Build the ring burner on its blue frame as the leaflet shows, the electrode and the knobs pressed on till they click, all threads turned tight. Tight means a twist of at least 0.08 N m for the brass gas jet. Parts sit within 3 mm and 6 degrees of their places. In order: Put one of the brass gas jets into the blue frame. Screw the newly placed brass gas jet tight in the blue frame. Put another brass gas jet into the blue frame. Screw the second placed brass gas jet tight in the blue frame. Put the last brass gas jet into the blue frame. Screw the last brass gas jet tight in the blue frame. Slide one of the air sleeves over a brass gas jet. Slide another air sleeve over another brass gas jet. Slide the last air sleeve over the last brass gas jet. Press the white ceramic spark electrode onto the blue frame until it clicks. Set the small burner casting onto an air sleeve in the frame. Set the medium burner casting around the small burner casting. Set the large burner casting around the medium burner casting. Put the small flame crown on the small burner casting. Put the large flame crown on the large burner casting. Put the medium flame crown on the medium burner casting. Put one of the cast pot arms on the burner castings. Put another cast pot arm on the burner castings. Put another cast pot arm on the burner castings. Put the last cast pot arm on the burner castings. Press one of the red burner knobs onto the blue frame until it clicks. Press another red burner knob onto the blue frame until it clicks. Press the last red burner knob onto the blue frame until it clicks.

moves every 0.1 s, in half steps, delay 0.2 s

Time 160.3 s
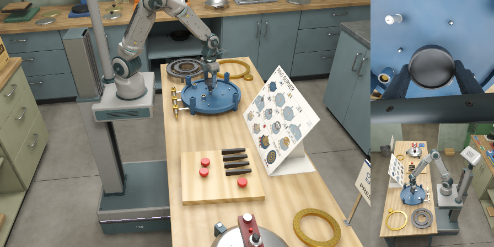C537 R523703601501600499546499411063e465584575

R500510500
hold
hold
hold
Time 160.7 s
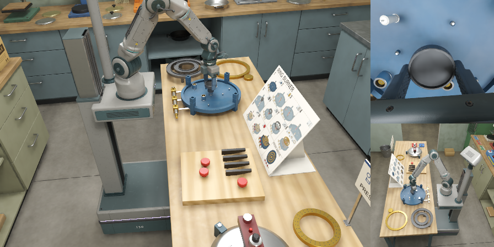C537 R523707601501600499546499411063e468586573

R500508500
R500518500
R500524500
R500524500500500500514
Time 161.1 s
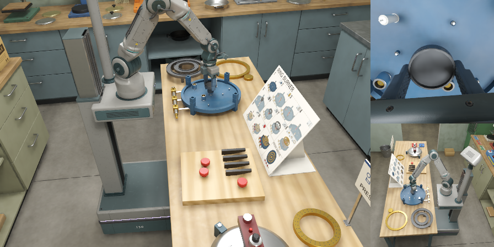C537 R523708601501600499546499411063e468586573

hold
R500504500
hold
hold
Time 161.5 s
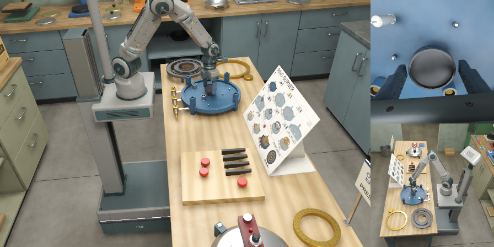C537 R523712601501600499546499411077e471588573

hold
R500474500
R500448502
R493436513500502500500
R487442529500504500467
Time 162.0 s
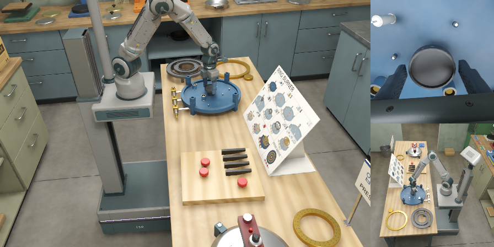C537 R523711601501600499546499411077e470587573

R475468555500510500500
R464496580500514500500
R456518603500516500500
R451526615500518500500
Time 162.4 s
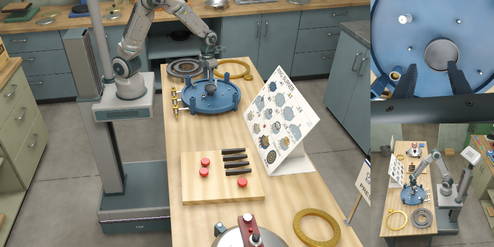C537 R521700605501600499544499410045e462582578

R448528620502520500500e526508558
R446528620502520502500e526512560
R446528620502520502500e525516568
R448528620500520500500e522518576
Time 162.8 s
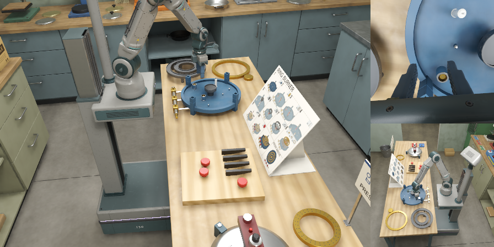C537 R511704631501600499531499405044e465582590

R449526616500520500500e520518578
R452524605500518500500e516520575
R463518586502514500500
R472514563502510500500
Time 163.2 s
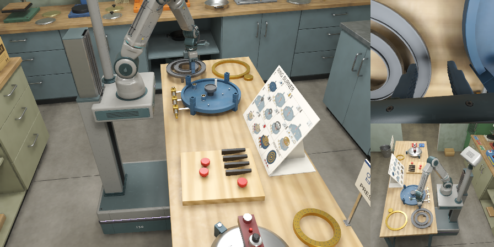C537 R500710656501600500517499401044e470585605

R485508534
R495502511500502500500
hold
hold
